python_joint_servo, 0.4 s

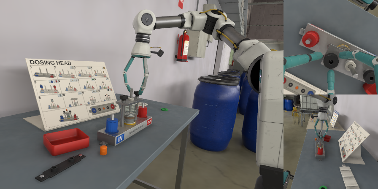R joints 140 35 -127 96 -54 77 138, 527 -107 165, -1 5 -100, 3 100 5, 39, tips 0 -26 200, 23 13 200, -22 13 199. Torso joints 257. Base. Camera 113 584 308, 48 -85 -19, -86 -51 9
arm.servo_j([2.448, 0.605, -2.222, 1.680, -0.948, 1.347, 2.410])
arm.gripper.move(0.039)
arm.move_thumb(0.000, -0.026, 0.200)
arm.move_index(0.023, 0.013, 0.200)
arm.move_middle(-0.022, 0.013, 0.199)
torso.move(0.257)
base.move(0.000, 0.000, 0.000)

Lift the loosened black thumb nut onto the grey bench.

arm.servo_j([2.472, 0.593, -2.263, 1.685, -0.923, 1.322, 2.661])
arm.move_index(0.023, 0.013, 0.199)
